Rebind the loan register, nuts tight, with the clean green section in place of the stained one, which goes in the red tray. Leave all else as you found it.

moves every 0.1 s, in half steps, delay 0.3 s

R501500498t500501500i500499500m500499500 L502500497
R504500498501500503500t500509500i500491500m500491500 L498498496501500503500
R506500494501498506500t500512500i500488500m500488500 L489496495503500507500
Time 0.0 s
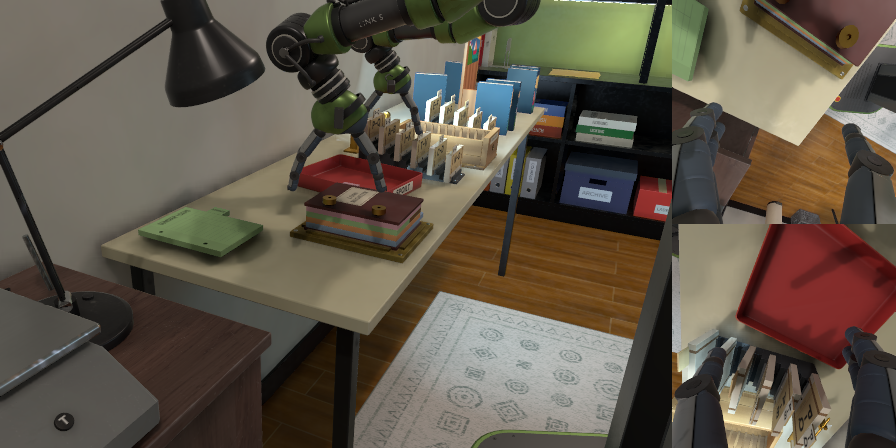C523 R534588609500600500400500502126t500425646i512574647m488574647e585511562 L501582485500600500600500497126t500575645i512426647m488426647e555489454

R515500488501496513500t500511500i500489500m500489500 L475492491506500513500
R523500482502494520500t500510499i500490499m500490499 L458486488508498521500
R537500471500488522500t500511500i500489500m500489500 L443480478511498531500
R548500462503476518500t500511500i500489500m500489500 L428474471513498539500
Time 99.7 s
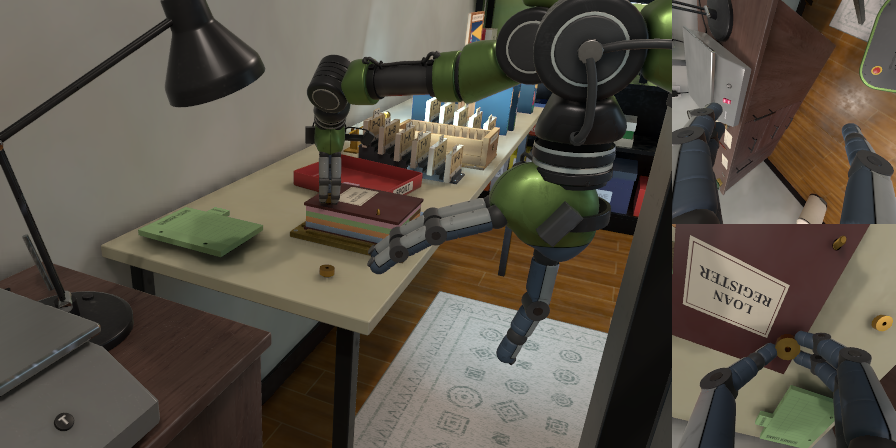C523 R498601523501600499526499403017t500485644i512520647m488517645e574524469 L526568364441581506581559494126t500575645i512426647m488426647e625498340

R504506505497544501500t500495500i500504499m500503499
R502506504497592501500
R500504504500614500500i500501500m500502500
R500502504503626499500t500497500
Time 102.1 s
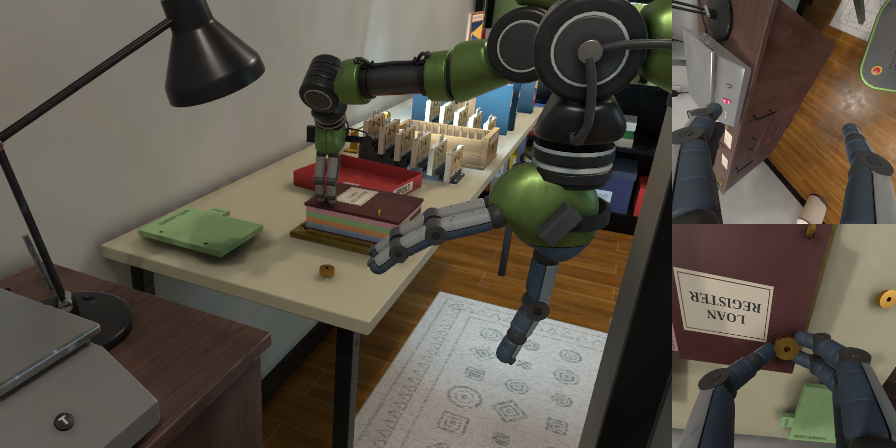C523 R498601523500600499492499400017t500484644i512520647m488516645e570524472 L526568364441581506581559494126t500575645i512426647m488426647e625498340

R501504506499466502500t500496500i500503500m500503500
R501504506499532502500t500496501i500504500m500503500
R502504504500584500500t500496501m500502500
R501504506500610500500i500502500m500502499
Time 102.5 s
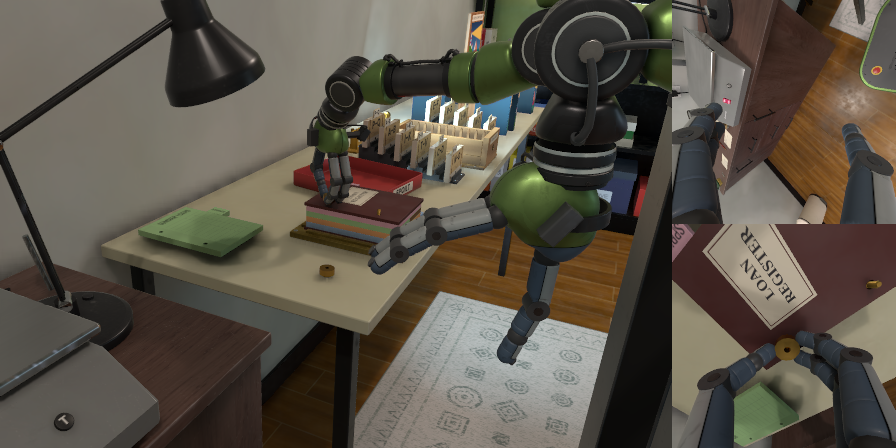C523 R498601523501600500558499419020t500483644i512521647m488518646e577524468 L526568364441581506581559494126t500575645i512426647m488426647e625498339

R501502506503624499500t500498500
R500502504503630499500
R500502504501632498500m500499500
R501504503500630500500
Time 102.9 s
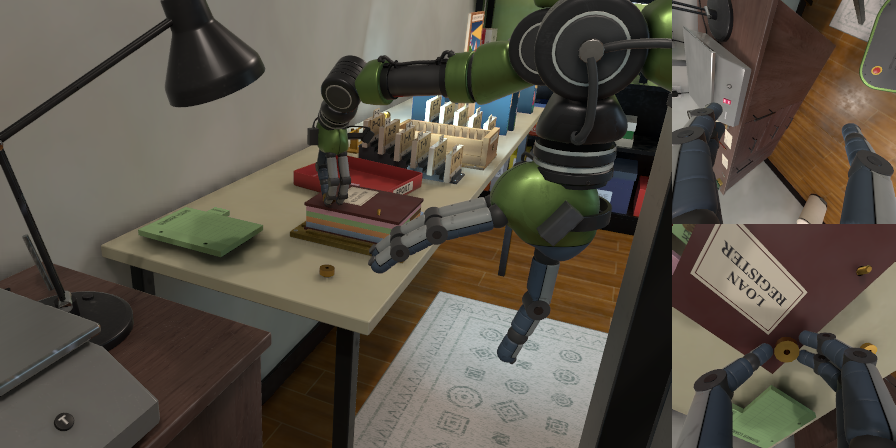C523 R498601523500600499529499404028t500479645i512525647m488521646e574524469 L526568364441581506581559494126t500575645i512426647m488426647e625498340

R502504501498630499500t500503501i500494500m500498501
R500504500499630497500m500497501
R500502500499630497500t500503501
R500502500498630499500t500504500i500494499m500496500
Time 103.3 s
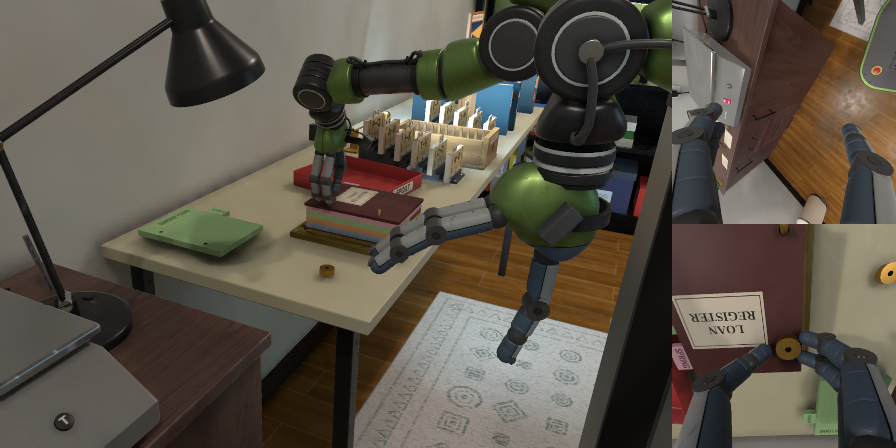C523 R499601524499600500452499412029t500477645i512525647m488522645e564523475 L526568364441581506581559494126t500575645i512426647m488426647e625498340

R502502501498590499500t500502499i500498499m500499500
R501502503498508499500t500506498i500495498m500497499
R500504504498430499500t500510496i500492497m500494498
R498504506499384502500t500512496i500491497m500493498
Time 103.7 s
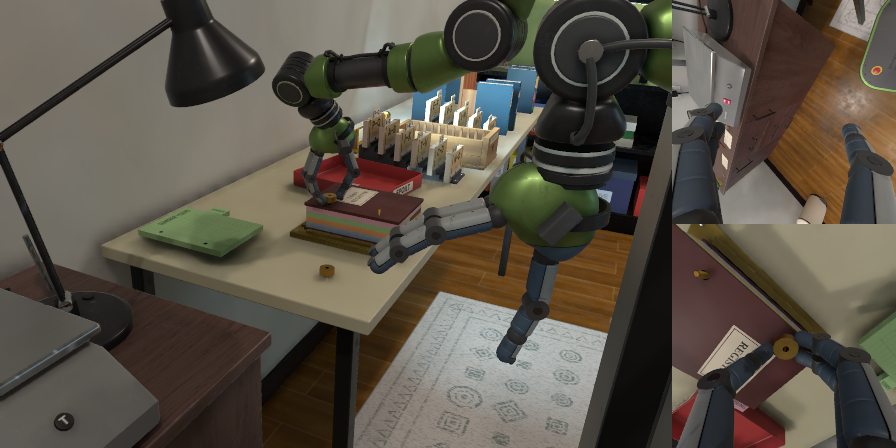C523 R499601523499600501404499472022t500480646i512520647m488519646e553521482 L526568364441581506581559494126t500575645i512426647m488426647e625498340

R498502506500372500500t500510497m500495499
R500502504500368500500t500509497i500489497
R501502503500368500500i500486496
R502504501500368500500i500483495
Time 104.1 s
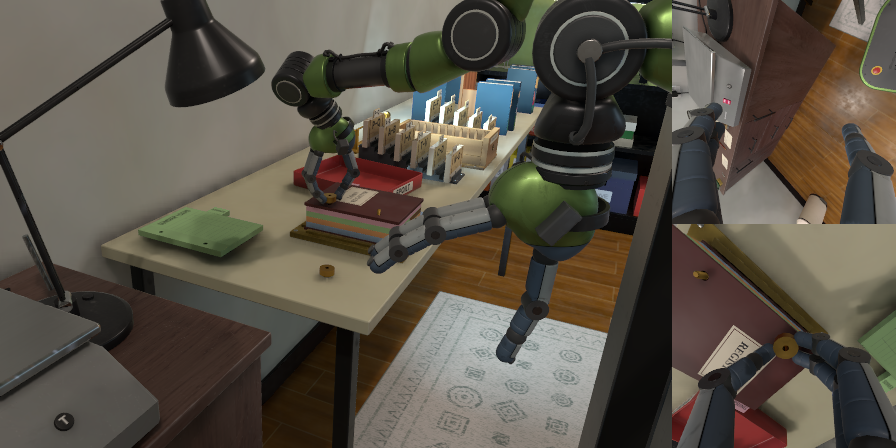C523 R499601524500600499410499456017t500483645i512519646m488515645e555522480 L526568364441581505581559494126t500575645i512426647m488426647e625498340

R502504501502368501500t500508497i500482494
R503504502502368501500i500481494
R505504503502372501500t500504499i500489497
R510506504500382500500t500501500i500498500m500502501
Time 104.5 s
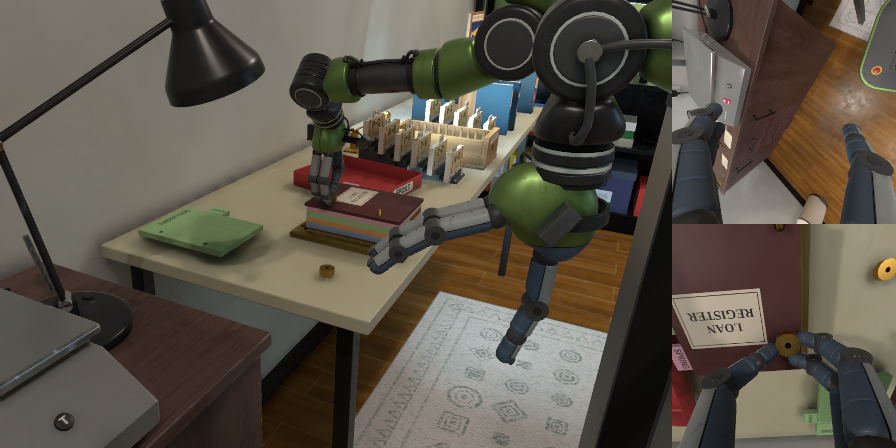C523 R498601524500600499468499405014t500486644i512522647m488511645e566523474 L526568364441581506581559494126t500575645i512426647m488426647e625498340

R508504505499394502500t500498500i500501500m500502501
R508504505501450503500t500497500i500502500m500505501
R510506506502518501500t500495500i500502499m500508501
R512508508500574500500t500492501i500503499m500515503
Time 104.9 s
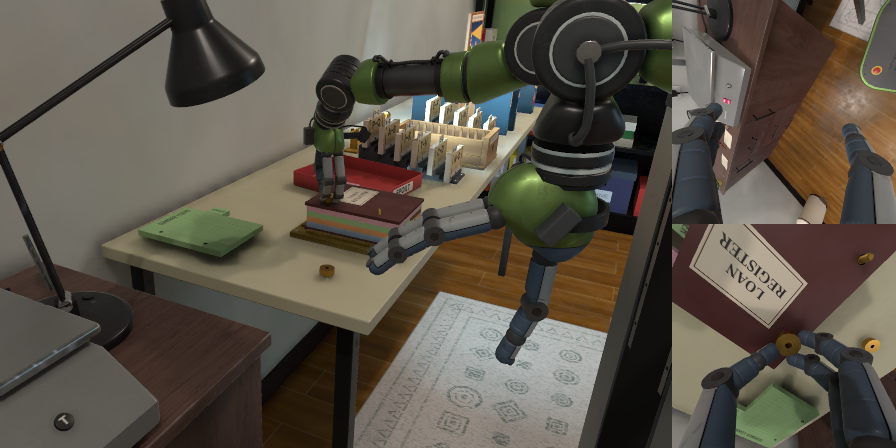C523 R497601523501600499542499409013t500486644i512523648m488509644e575524469 L525568364441581506581559494126t500575645i512426647m488426647e625498340

R512508508500604500500t500492501i500503499m500519504
R510506506501620498500i500500499m500521504
R510504504501628498500t500496501i500497500m500520504
R502502504503632499500i500496500
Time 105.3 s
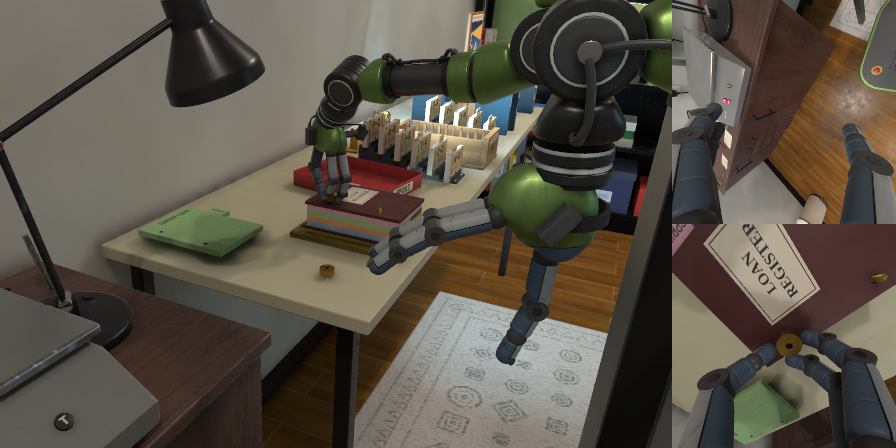C523 R497601523500600499547499412019t500482644i512527647m488509642e575524468 L526568364441581506581559494126t500575645i512426647m488426647e625498339

R501502503501632498500i500497500m500500501
R499502502501630498500t500505500i500494499m500492499
R500502500499630497500i500494500m500486499
R502504501499630497500t500505500m500487499
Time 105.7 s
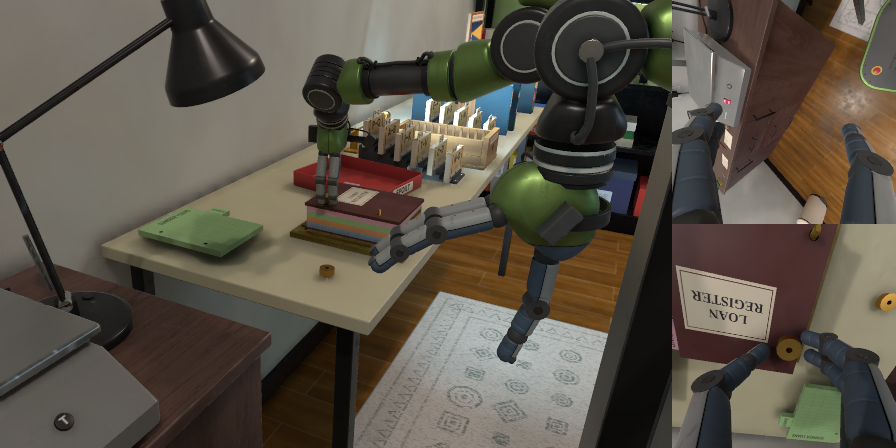C523 R499601524499600499474499403036t500475645i512526647m488531647e568524473 L526568364441581506581559494126t500575645i512426647m488426647e625498340

R502504501497630498500t500505500i500501500m500494500
R502502501497616498500t500501500i500499500m500498500
R501502503498576499500t500504499i500496499m500498499
R499502502498536499500t500508497i500492498m500495498
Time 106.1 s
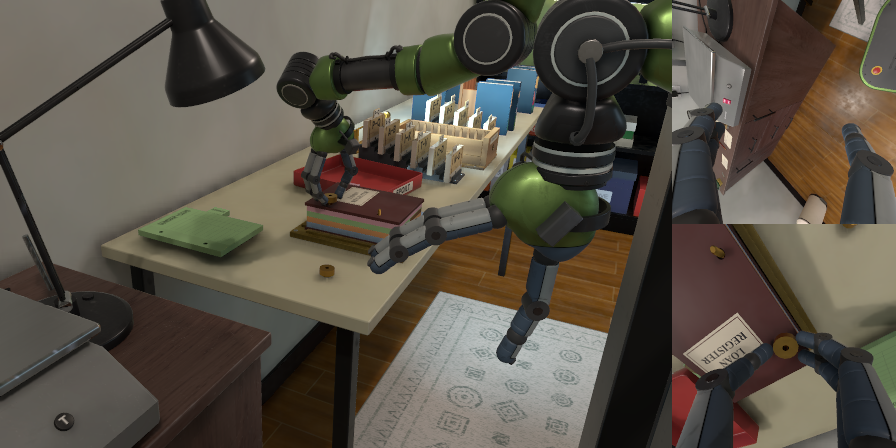C523 R499601523499600500413499451024t500480645i512521647m488521647e556522479 L526568364441581506581559494126t500575645i512426647m488426647e625498340

Rt500511495i500490497m500493497
Rt500508497i500493498m500496499
R498502503500500500500t500508497
Ri500492498
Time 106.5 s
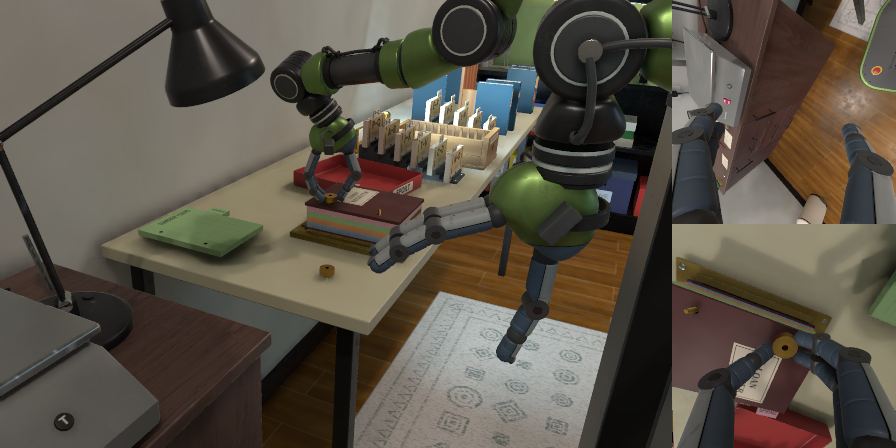C523 R499601523500600500400500501020t500481645i512519647m488517646e551520484 L526568364441581505581559494126t500575645i512426647m488426647e625498340

R500502504500488500500t500508497i500491497m500497499
R500502504500448500500t500509497
R500504504500406500500i500490497
R500502504500380500500m500497499
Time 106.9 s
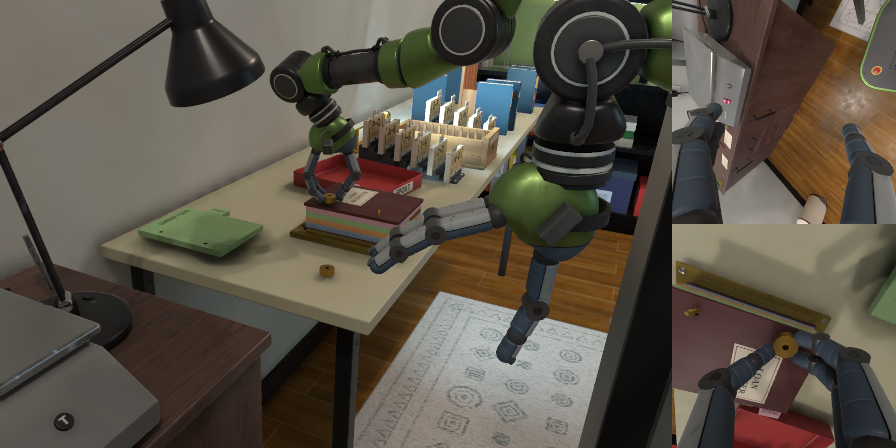C523 R499601523500600500400500502017t500483645i512519647m488515645e551520484 L526568364441581506581559494126t500575645i512426647m488426647e625498340

R500502504500372500500t500509497
R501504503500370500500t500510496i500488496m500496498
R502504504500370500500t500509497
R502504504502370501500t500509497m500495499
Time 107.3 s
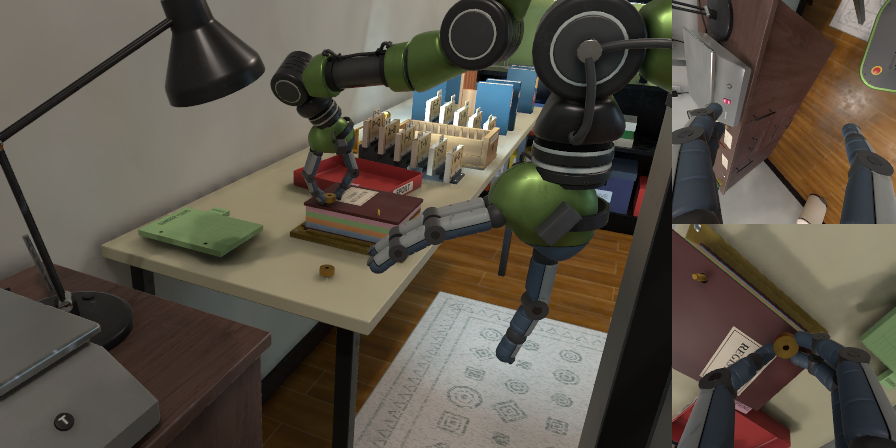C523 R498601524500600499409499458017t500483645i512519647m488514645e554521481 L526568364441581505581559494126t500575645i512426647m488426647e625498340

R502504504501370503500
R501504503501370503500
R500504504501374503500t500505498i500491497m500496499
R502504504500382500500t500501499i500498499m500499499
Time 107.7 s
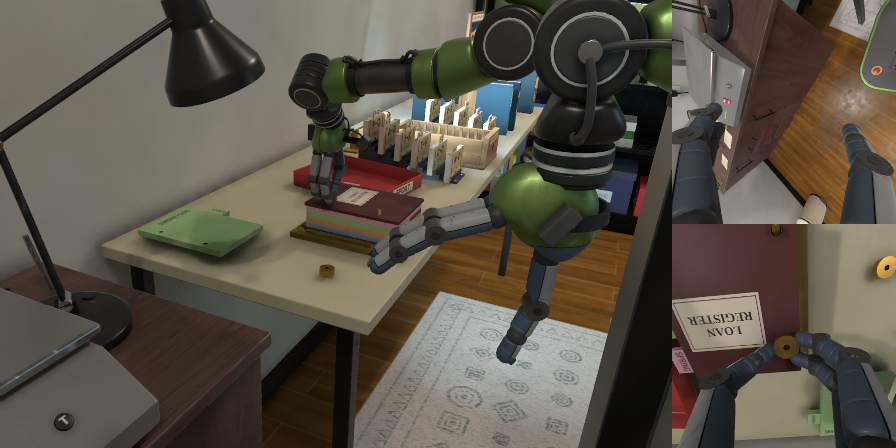C523 R498601524501600499475499403016t500484644i512520647m488515645e569524472 L526568364441581506581559494126t500575645i512426647m488426647e625498340

R501504506499392502500t500499500i500501500m500501500
R503504507501440503500t500497500i500502500m500502500
R503506507501508503500t500496500i500503500m500503500
R504506505500566500500t500494500i500504499m500503499
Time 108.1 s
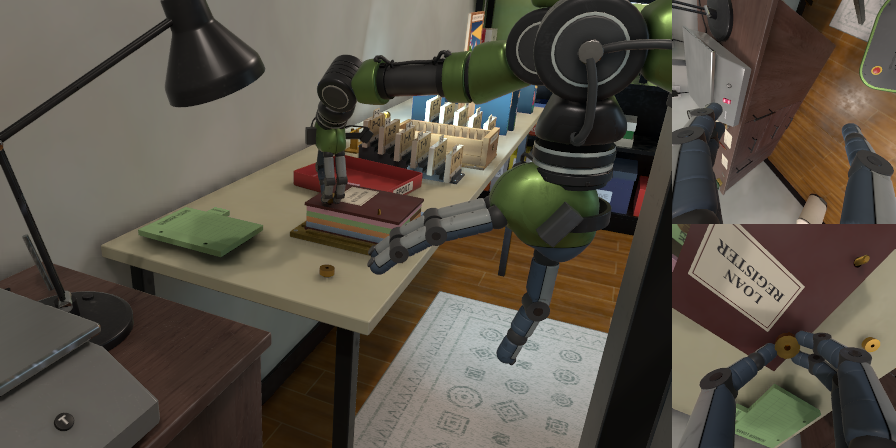C523 R498601523501600499540499408017t500484644i512521647m488515646e575524469 L526568364441581506581559494126t500575645i512426647m488426647e625498340

R501506506500602500500t500494501i500503500m500504500
R501504506500620500500t500495501i500501500m500504500
R500502504503628499500
R501502503501630498500i500499500
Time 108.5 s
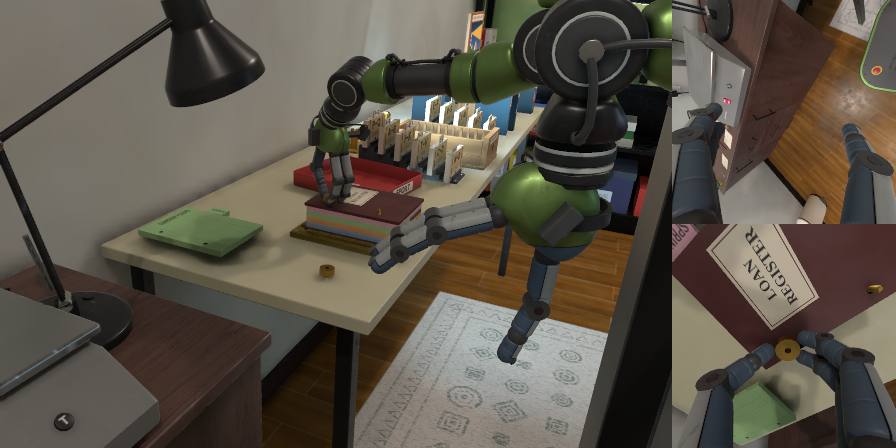C523 R498601523500600499550499413025t500480644i512524647m488520646e576524468 L526568364441581506581559494126t500575645i512426647m488426647e625498339

R501502503501630498500t500499500
R501504503501630498500t500504500i500495500m500497501
R502504501498630499500t500505500i500495500
R502504501498630499500i500495500m500496500
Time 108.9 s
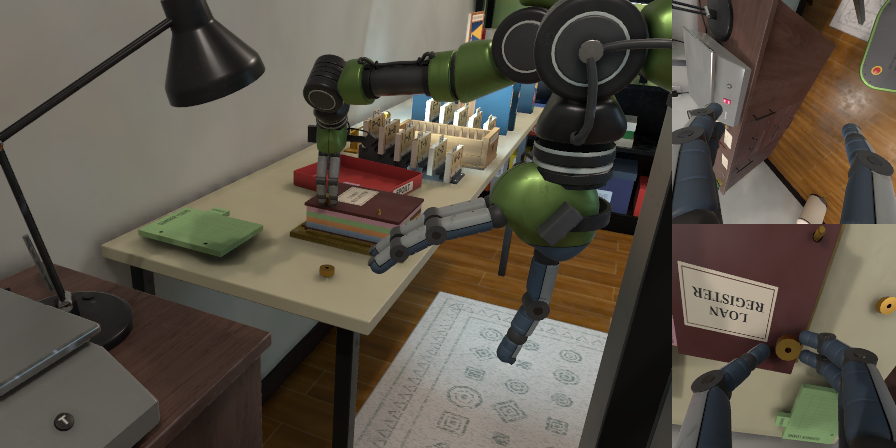C523 R499601524500600499469499405032t500475645i512525647m488524646e565523474 L526568364441581506581559494126t500575645i512426647m488426647e625498340

R500502500498630499500t500505500i500494500m500495500
R500502500499616497500i500500499m500494500
R501502503497544498500t500503499i500497499m500498499
R500504504498464499500t500507497i500494498m500496498
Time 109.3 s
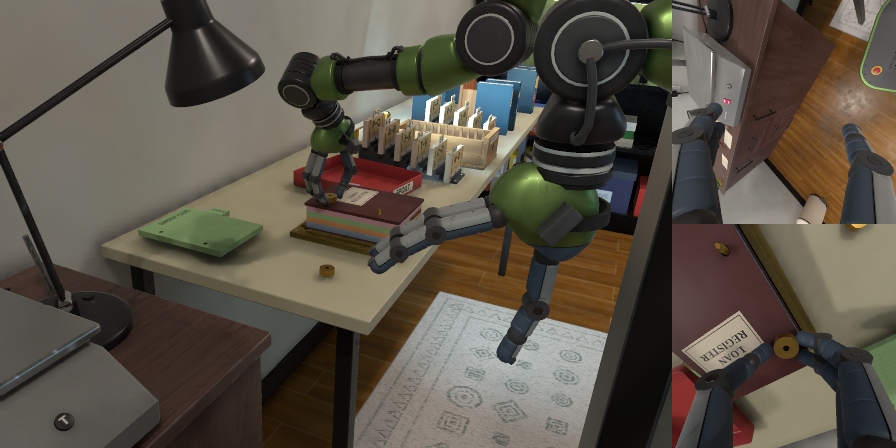C523 R499601523499600500410499456024t500480645i512521647m488521647e554521481 L526568364441581506581559494126t500575645i512426647m488426647e625498340

R500504504497404501500t500511495i500490497m500494497
R498504503500384500500
R498504503500378500500t500510497i500489497m500495499
R500502504502384501500
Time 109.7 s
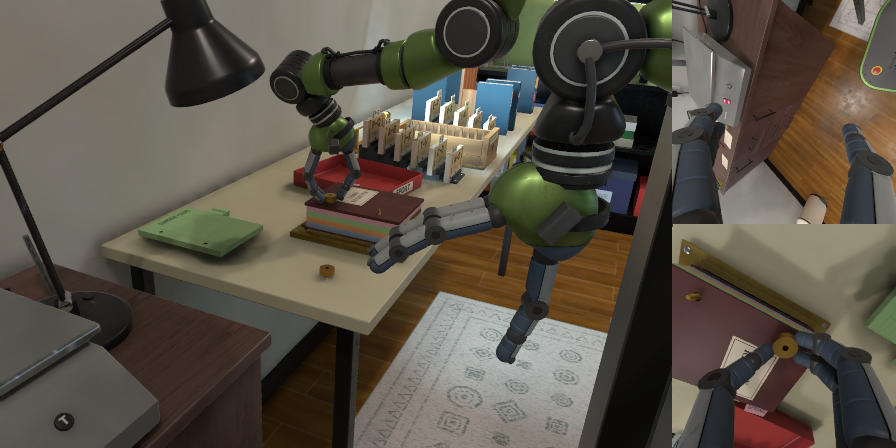C523 R499601523500600500404500473019t500482645i512520647m488516645e554521481 L526568364441581505581559494126t500575645i512426647m488426647e625498340

R500500504500418500500
R500498504t500508497i500488496m500495498
R500496504500488500500
R501496503
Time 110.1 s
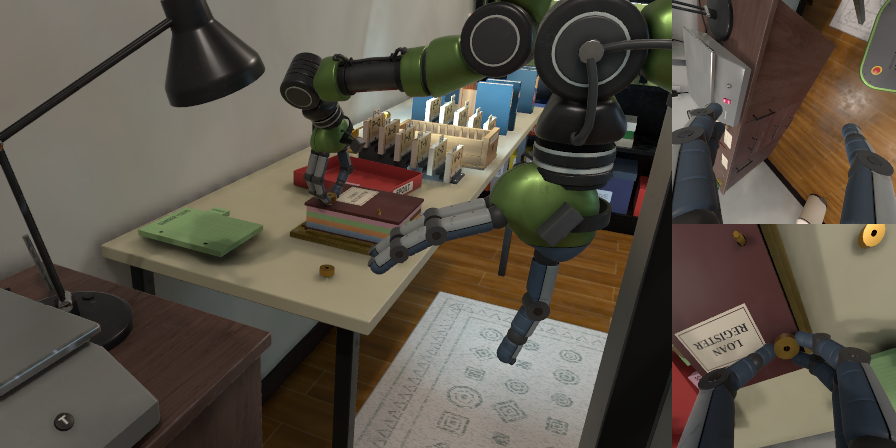C523 R498601524500600499439500421017t500484644i512520647m488515645e561523476 L526568364441581506581559494126t500575645i512426647m488426647e625498340

hold
hold
hold
R501494503
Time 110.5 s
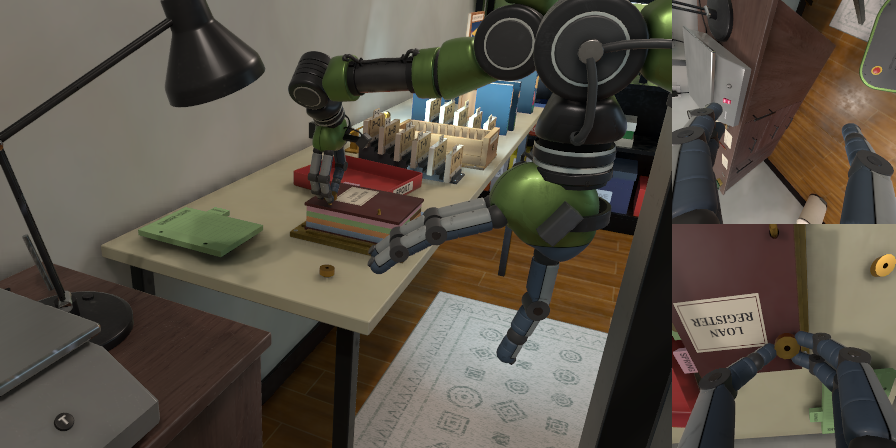C523 R498600524500600499454500411017t500484644i512520647m488515645e564523475 L526568364441581506581559494126t500575645i512426647m488426647e625498340

R497486498
R485482479
R470488455
R451500431
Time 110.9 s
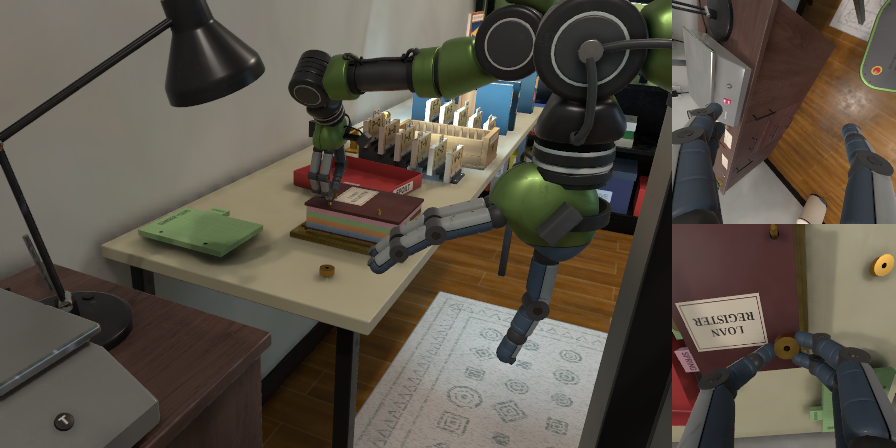C523 R498599524500600500454500411017t500483644i512520647m488515645e565523475 L526568364441581506581559494126t500575645i512426647m488426647e625498340

R442514416
R440536412
R442554416
R447570424
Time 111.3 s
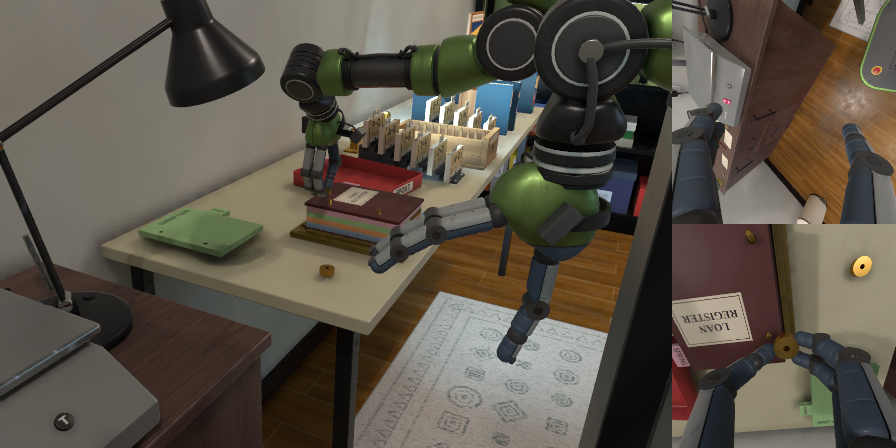C523 R494597517500600500454500411017t500483644i512520647m488515645e564523474 L526568364441581506581559494126t500575645i512426647m488426647e625498340

R453574432
R464570449499500502500
R476558463
R483548478
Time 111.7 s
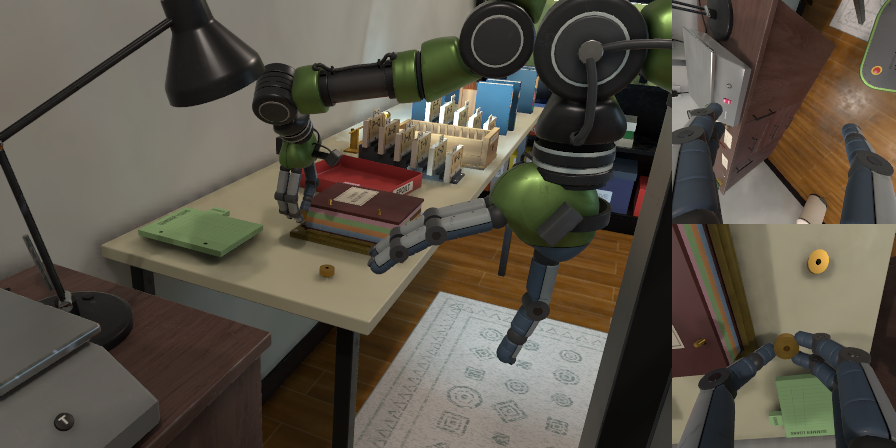C523 R484604502501600500454500411017t500483644i512520647m488515645e555522474 L526568364441581506581559494126t500575645i512426647m488426647e625498340

R491540487
R496534495
R498528499
R499518502
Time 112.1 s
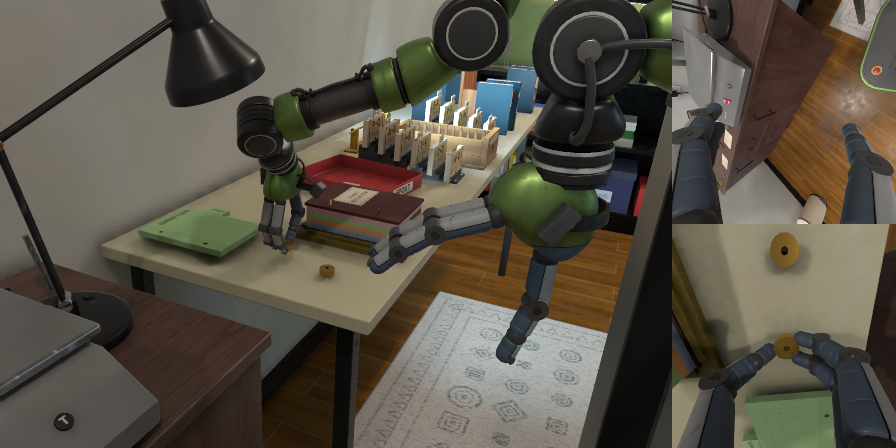C523 R478616493500600500454500411017t500483644i512520647m488515645e544519474 L526568364441581506581559494126t500575645i512426647m488426647e625498340

Rt500506498i500491497m500496499
Rt500502499i500497499m500499499
Rt500499500i500501500m500501500
Rt500498500i500502500m500502500
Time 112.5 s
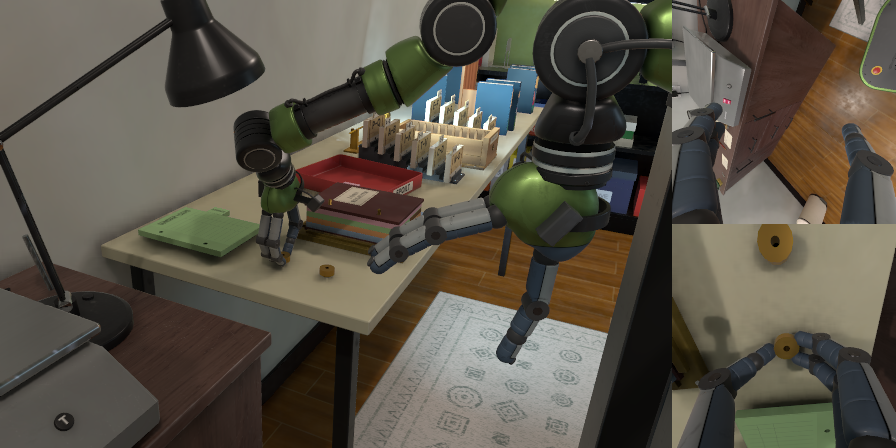C523 R478620493500600500454500411017t500483644i512520647m488515645e542519474 L526568364441581506581559494126t500575645i512426647m488426647e625498340

Rt500497500i500503500m500504500
Rt500496500i500504500m500505500
Rt500495501i500504500m500507501
Rt500495501i500502500
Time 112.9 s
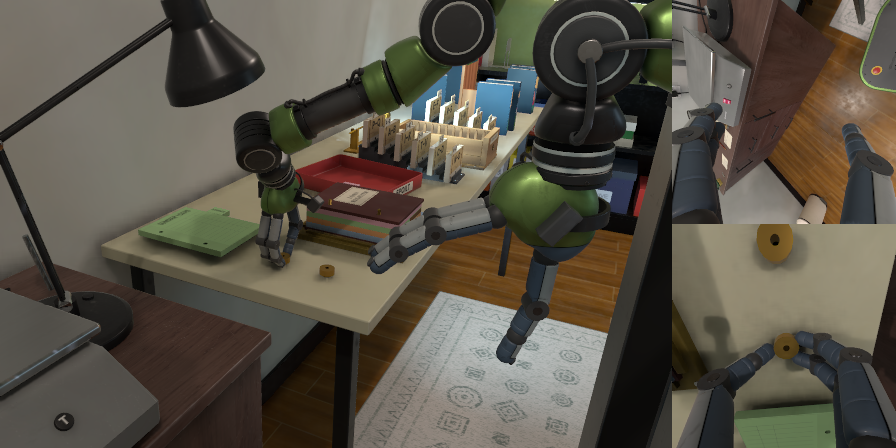C523 R478620493500600500454500411020t500481645i512521647m488516645e542519474 L526568364441581506581559494126t500575645i512426647m488426647e625498340

hold
Rm500502501
Rm500502501
Rt500499500
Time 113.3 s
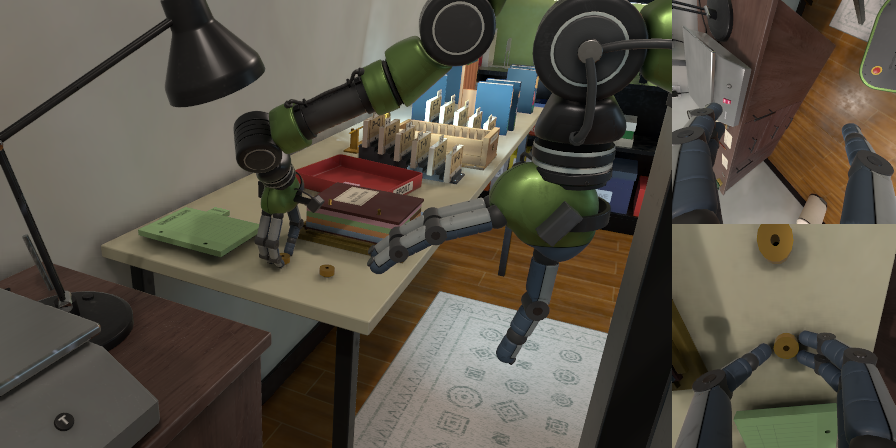C523 R478620493500600500454500411030t500477645i512525647m488522646e542519474 L526568364441581506581559494126t500575645i512426647m488426647e625498340

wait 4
R502504501
hold
hold
hold
R501494503
R504480505
R510456511
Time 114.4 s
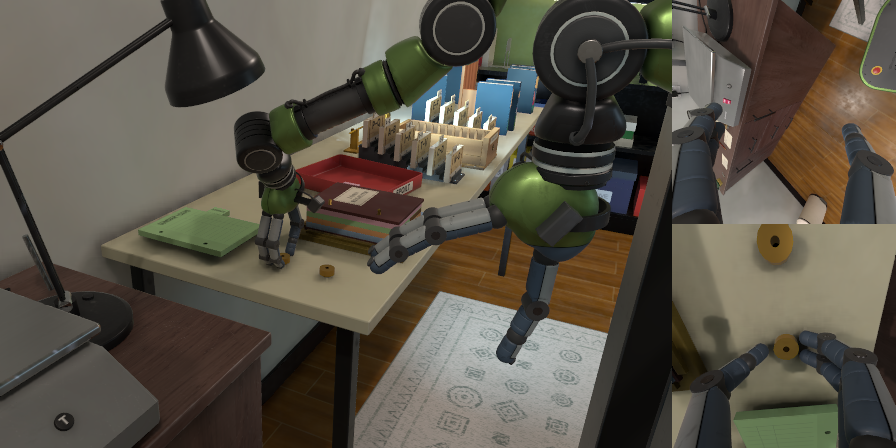C523 R478620492500600500454500411034t500474646i512525647m488525647e542519474 L526568364441581506581559494126t500575645i512426647m488426647e625498340

R519436519t500496500i500504500m500504500
R535420534t500488500i500512500m500512500
R553418548t500480500i500520500m500520500
R571432564t500475500i500525500m500526500
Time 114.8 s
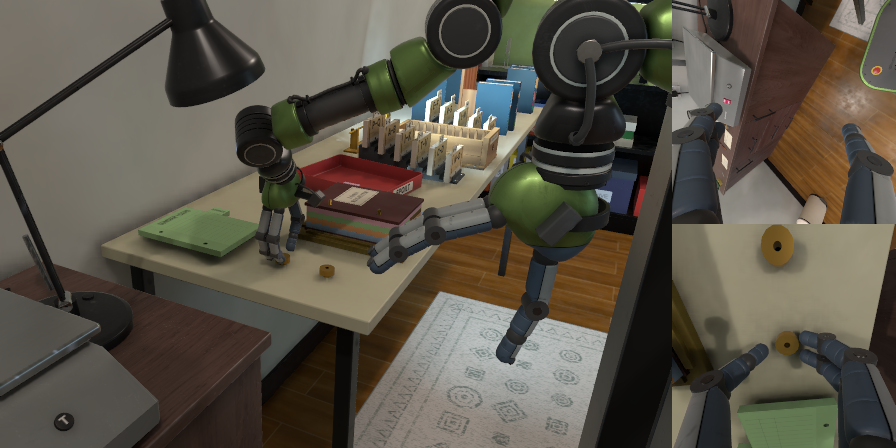C523 R478617493500600500454500411034t500474646i512525647m488525647e545520474 L526568364441581506581559494126t500575645i512426647m488426647e625498340

R584450577t500477500i500524500m500524500
R592472587i500516499
R594488588m500508499
R594498588
